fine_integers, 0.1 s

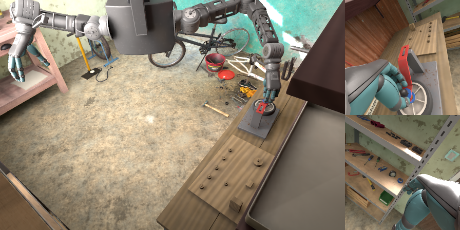R 454 -396 403, 9 12 -99, 85 -53 1, 96, tips 15 -12 123, 21 106 124, 4 106 125, -13 107 122. L 391 587 115, -1 -1 -100, -100 5 1, 24, tips 15 -27 124, 24 -66 125, 6 -66 125, -10 -40 66. Base. Camera 1237 128 882, -71 -1 -70, 5 100 -6
45407,-39581,40270,-26929,-14861,-2078,9600,1494,-1202,12307,2111,10564,12424,395,10632,12533,-1255,10667,12163,39110,58725,11518,21541,-22708,-48,2366,1463,-2732,12402,2410,-6585,12515,638,-6613,12533,-988,-4028,6599,0,0,0

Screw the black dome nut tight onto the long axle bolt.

45389,-39572,40279,-26927,-14859,-2079,9600,1492,-1200,12307,2113,10562,12425,393,10631,12533,-1256,10666,12164,39179,58645,11518,24232,-19806,-25,2379,1476,-2783,12415,2408,-6559,12514,640,-6607,12536,-994,-4073,6574,-4,6,-4
